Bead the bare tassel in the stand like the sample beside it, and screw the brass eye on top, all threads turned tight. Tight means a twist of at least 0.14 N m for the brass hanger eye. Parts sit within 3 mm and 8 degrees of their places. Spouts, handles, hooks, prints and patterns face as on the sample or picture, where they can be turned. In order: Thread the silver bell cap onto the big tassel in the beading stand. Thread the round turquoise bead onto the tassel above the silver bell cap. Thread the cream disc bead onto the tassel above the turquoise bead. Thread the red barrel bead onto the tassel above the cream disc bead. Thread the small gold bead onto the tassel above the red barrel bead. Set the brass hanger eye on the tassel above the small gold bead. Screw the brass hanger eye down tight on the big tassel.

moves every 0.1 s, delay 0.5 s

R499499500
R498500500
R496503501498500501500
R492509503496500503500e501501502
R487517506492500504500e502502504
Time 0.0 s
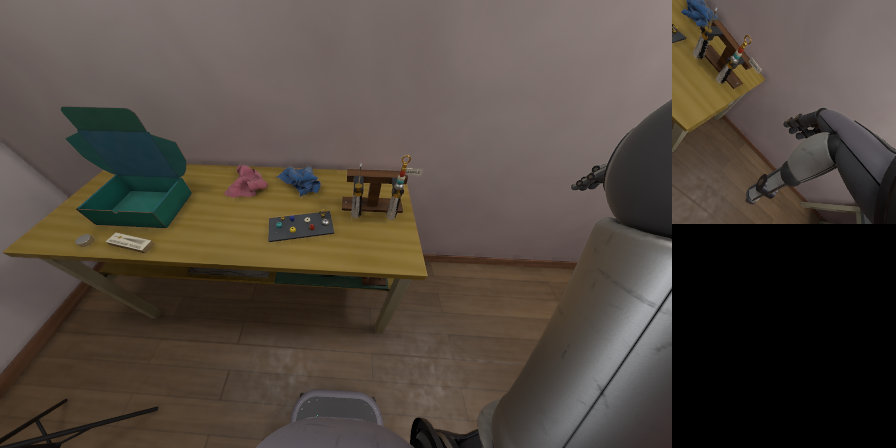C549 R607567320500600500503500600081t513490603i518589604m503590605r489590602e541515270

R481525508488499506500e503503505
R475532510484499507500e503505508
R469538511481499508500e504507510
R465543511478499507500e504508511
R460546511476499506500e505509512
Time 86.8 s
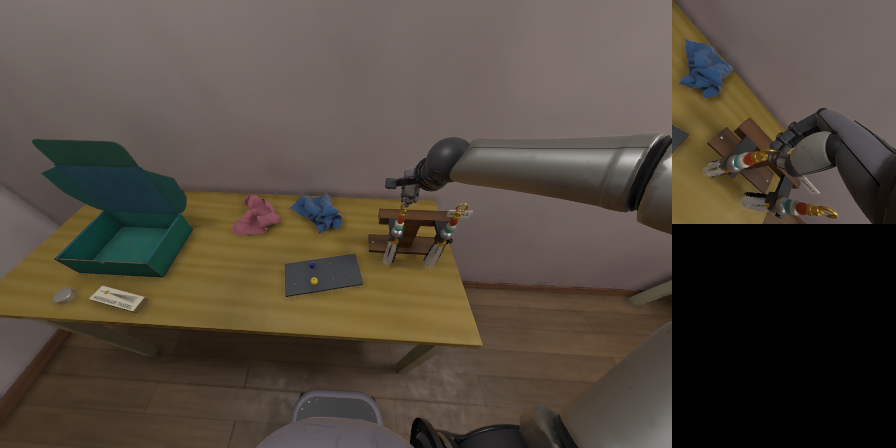C549 R539597353499600498524502597003t512532604i517544605m503551605r490543602e563521270

R498500499500537499500
hold
hold
hold
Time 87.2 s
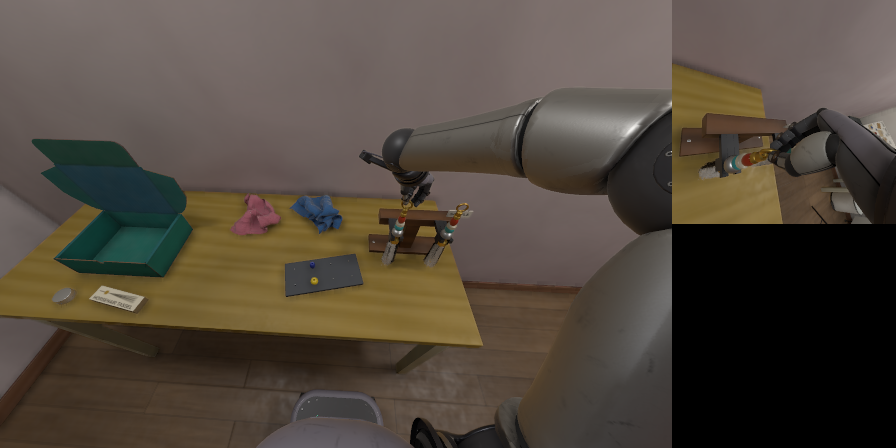C549 R540596354499600500583501556002t512532604i518544605m503550605r490543602e547520277

hold
hold
hold
hold
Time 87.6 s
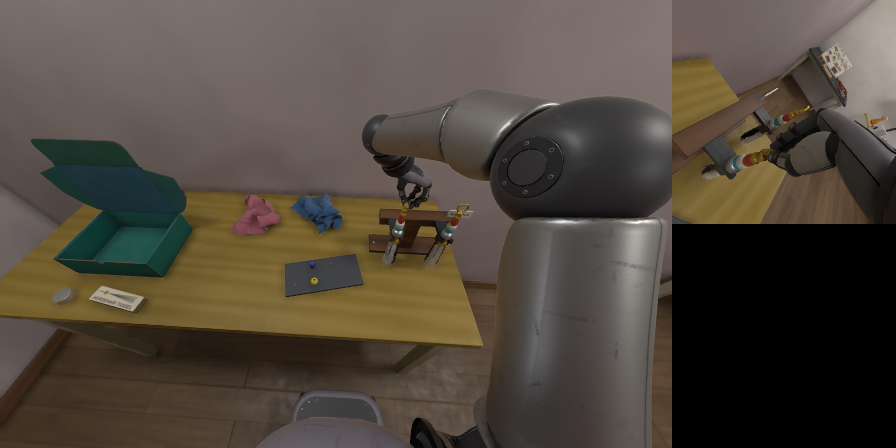C549 R540596353500600500600500506002t512532604i517544605m503550605r490542602e536525284

R500500500
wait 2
R500499500500497500500t501507497i500496498m500498499
R499498500500491500500t500501500i500501500m500500501
R499497500500472500500t500499500i500502500m500502500r500502500e516487485
R499496499500452501500t500497500i500503500m500503500r500503500
R500496499500437501500t500496500i500503500m500504500r500505500e544480468
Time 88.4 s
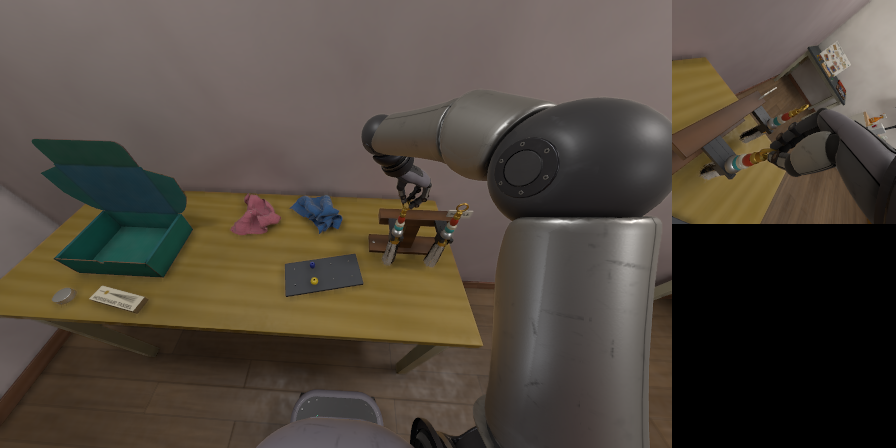C549 R540597354500600500600500506002t512532604i517544605m503549605r490542602e536525284

R499496498500430501500t500496500i500503500m500503500r500505500e553487467
R498497498501429500500m500501500r500503500e563498470
R497497498501429500500i500505500r500508500
R497497498501430500500t501499500
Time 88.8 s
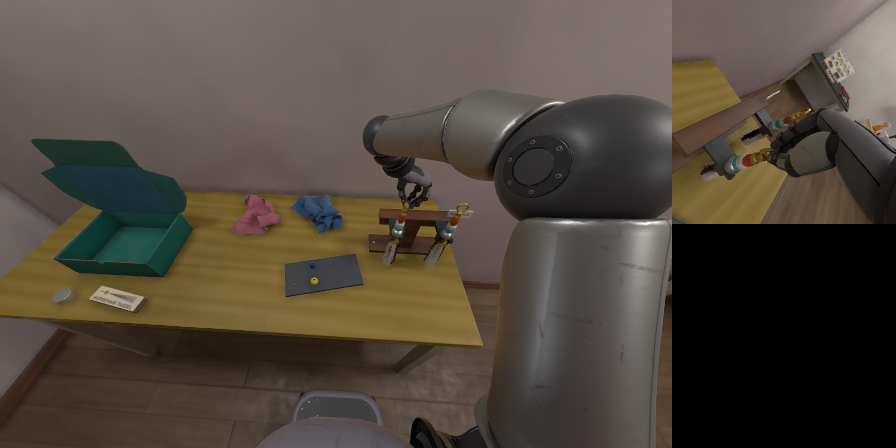C549 R540596354500600500597500523005t512530604i518546605m503551605r490543602e541522280

R497497498500432500500t501499500i500504500e577543488
R499499498500435500500m500501500
R500500498501437500500
R501500499501437500500
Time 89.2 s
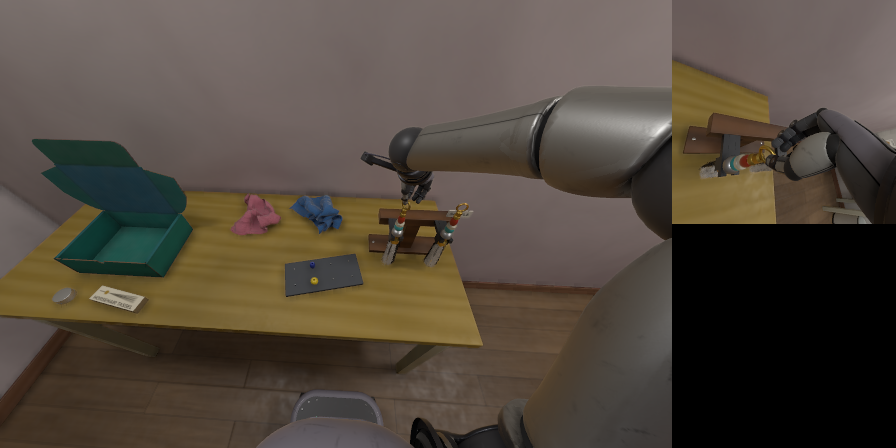C549 R540595354499600499560501580012t512526604i518549605m503554605r490548602e554518273

R501501499501436500500
R500501499500434500500
R500501499500431500500
R500501499500429501500
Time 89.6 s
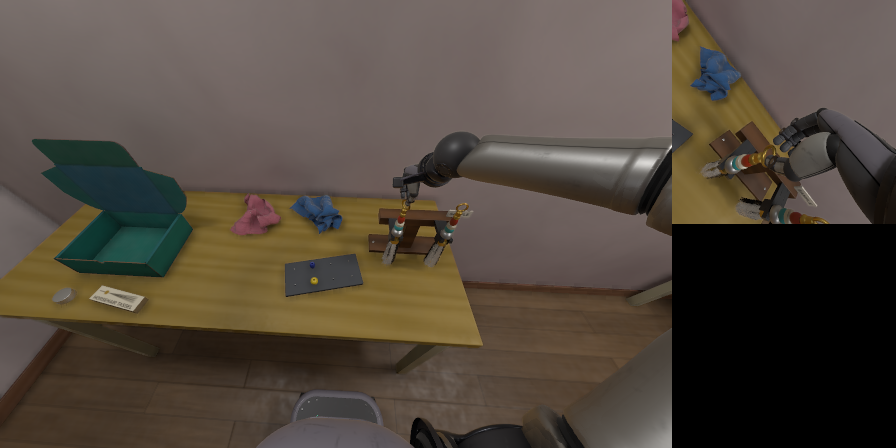C549 R539595353500600499485501599015t513526604i518553605m503554605r490555602e578530268

R499501499501428501500e466522546
R499501499501436501500
R499501498501458501500
R499500498
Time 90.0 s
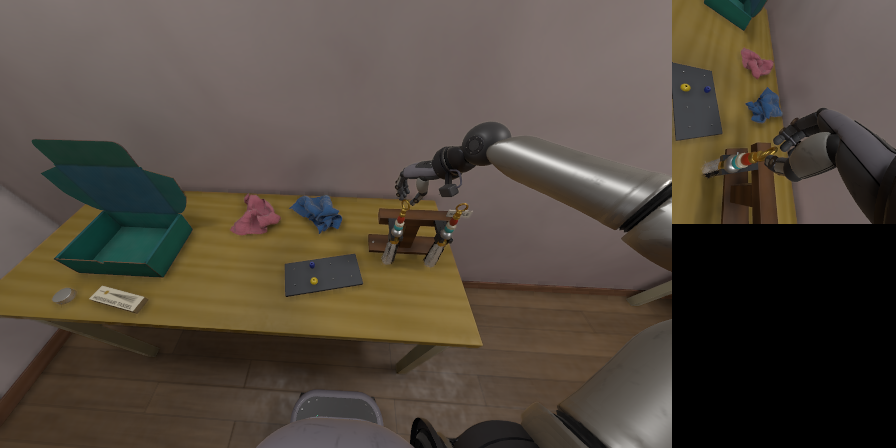C549 R539595353501600499417502556016t513525604i518553605m503554605r490555602e587549276

R500499498500494500500
hold
hold
hold
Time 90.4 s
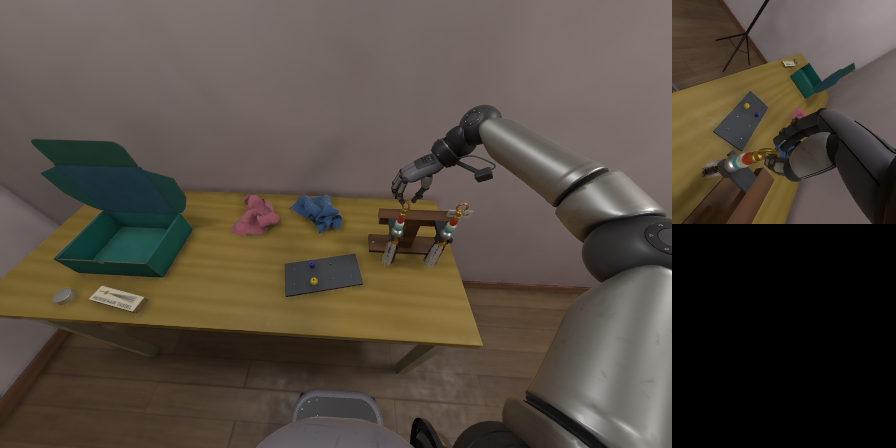C549 R540596353501600500401501488016t513525604i518553605m503554605r490555602e578555287

R498500499500524499500t500501500m500498500r500498500
R498501498500547499500t500504500i500497500m500496500r500495500
R499501497500565499500m500496500
R498500497500570500500m500495500r500495500e535484454
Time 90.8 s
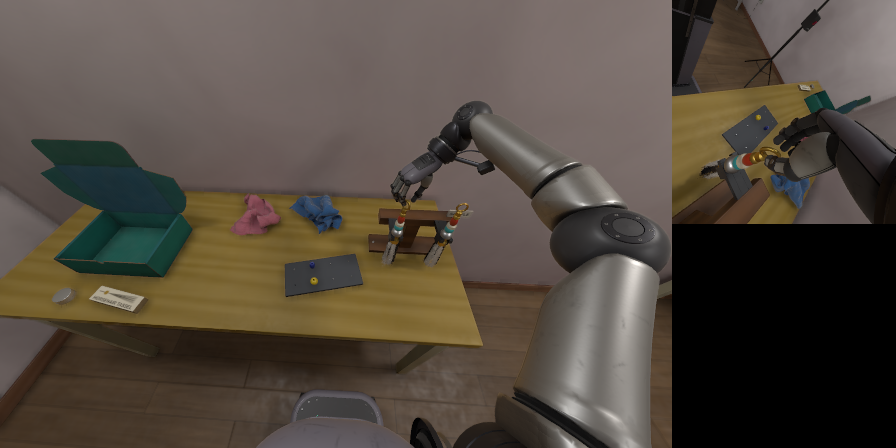C549 R540596353500600500405500470016t513525604i518553605m503554605r490555602e574556291

R496500499501570501500i500497500m500501500r500495500
R495500500501569501500t500498501i500497501r500495500
R495500500501567501500t500498500i500497501m500501500r500495500
R496500500501565501500i500496500r500495500
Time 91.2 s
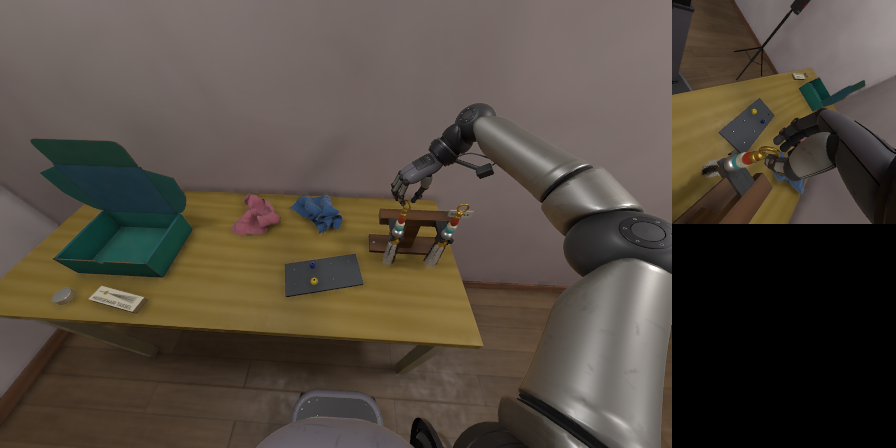C549 R540596352502600500400502501012t513527604i518552605m503552605r490552602e583553282

R497500500501564501500i500494500
R499499501501564501500t501505499i500497499r500500499
R500499501500566500500t502512497i500495497m500498499r500501500
R501499502500569500500t503517495i499493496m500496499r500502500
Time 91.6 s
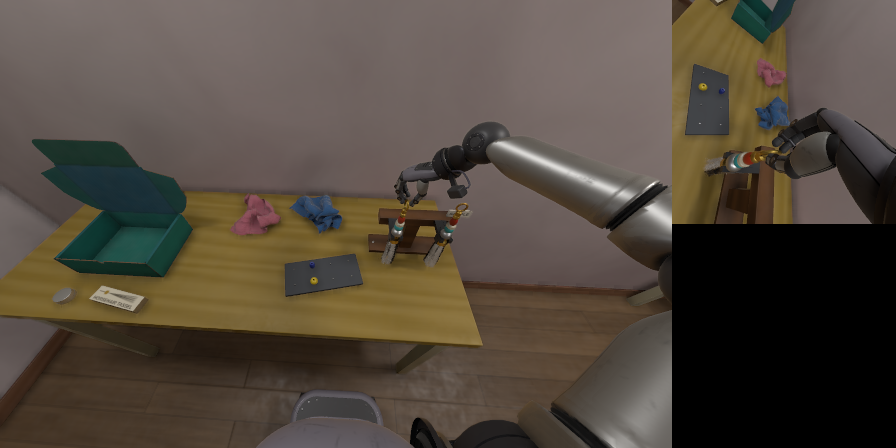C549 R539597353502600499425502566011t512528604i518549605m503553605r490547602e588547273

R501499502501572499500t502516495i499493496m501494498e421479519
R500499502501573499500i499492496m501493498r500499500
R499499502501573499500i500490496
R499499501501572500500
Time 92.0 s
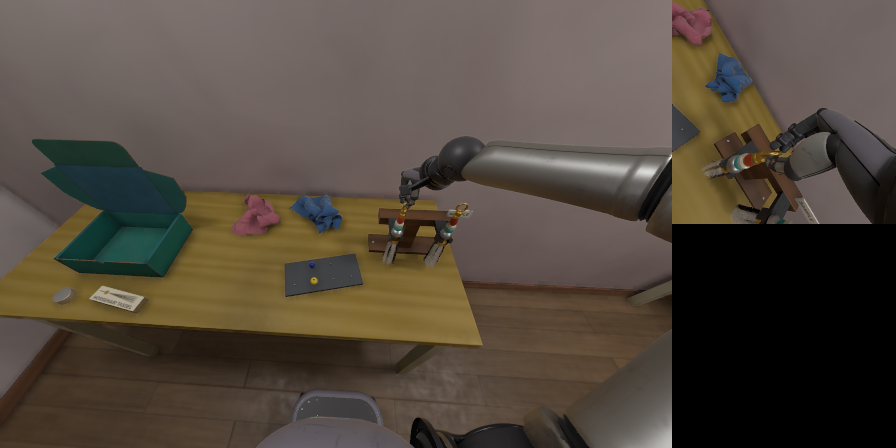C549 R538597353500600499498501600009t512527604i518544606m503553605r490543602e568523269

R498499500501561500500
R498499499500539500500
hold
R499499498t502508497i498494497m500496498
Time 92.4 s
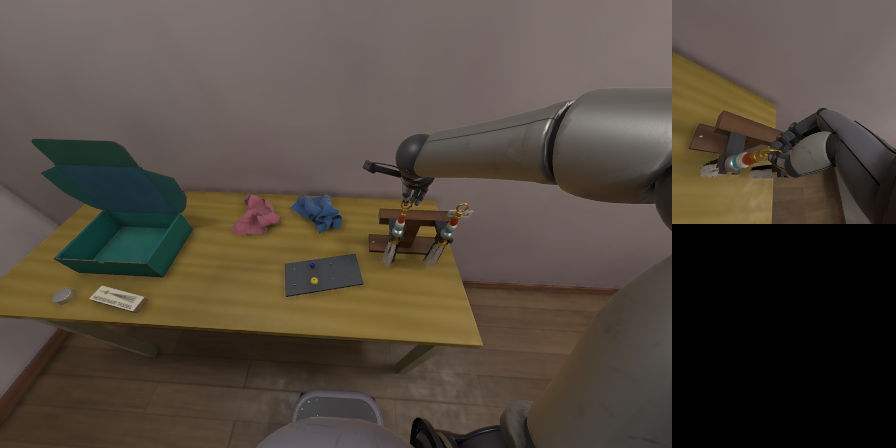C549 R540597353500600499572501569003t512532603i517544605m504551605r490544602e544518275

hold
hold
hold
hold
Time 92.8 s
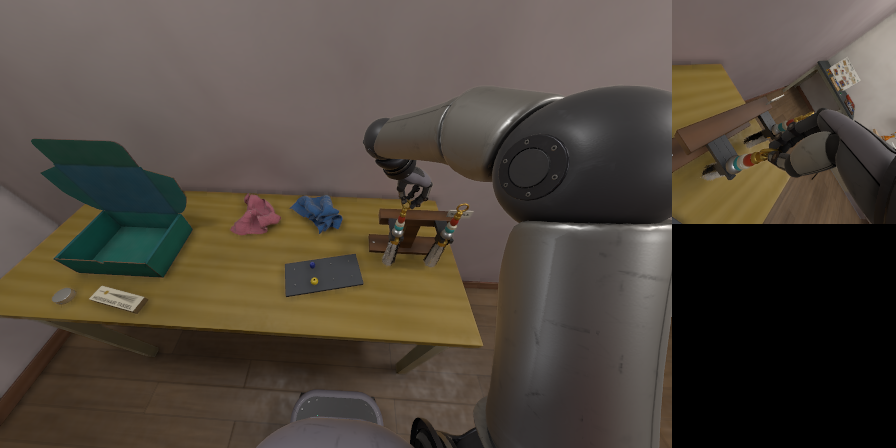C549 R540597354499600500599501512002t512532604i519543605m504551605r490543602e534524282

hold
R500498499
hold
R499498499
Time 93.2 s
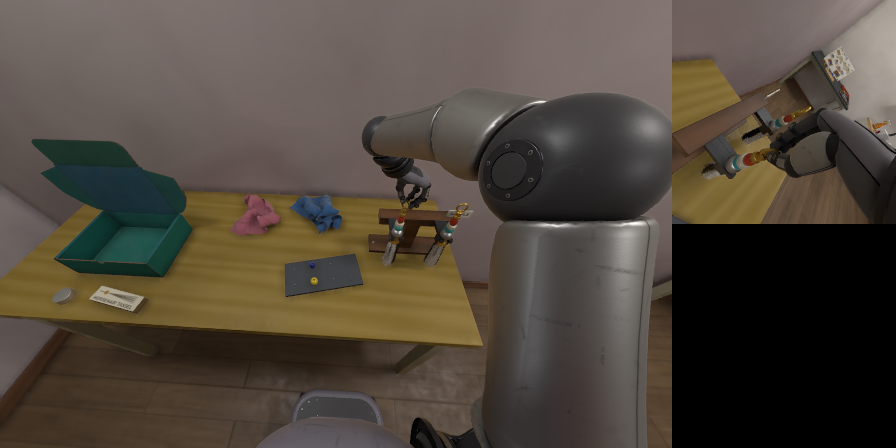C549 R539597354499600500599501510003t513531604i518544605m504550605r490543602e533524283

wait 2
R499497499501496500500t500505499i500497499m500498500
R499496499501489500500t500501500i500499500m500499500
R500496499500470500500t500499500i500501500m500501500r500502500
R500496498500451500500t500497500i500502500m500503500r500503500e528480475
R499496498500436500500t500496500i500504500m500504500r500505500e543480469
R498496497500430500500m500502500e556487469
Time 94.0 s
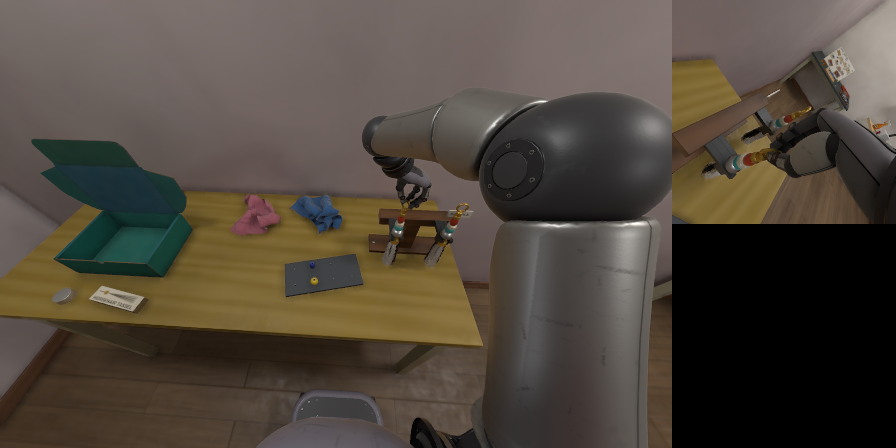C549 R539597354499600500599501511003t513531604i518544605m504550605r490543602e533523282

R498497498500429500500i500507500r500507500e567499473
R498497498500429500500t500498500r500508500
R497498499500431501500
R498498498500432501500i500502500e585550493
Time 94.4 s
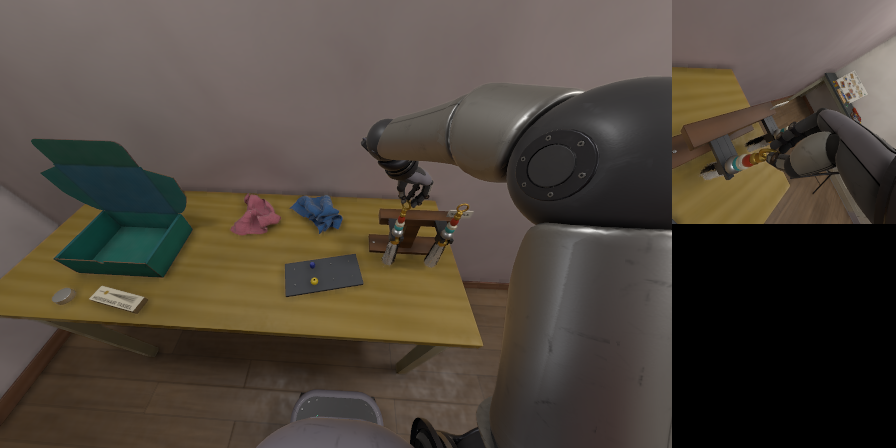C549 R540596354499600500589501546007t512529604i518546605m504552605r490545602e541518275

R499498498501435500500m500501500
R501499498501437500500i500501500
R501499498501437500500
R500500498500434500500
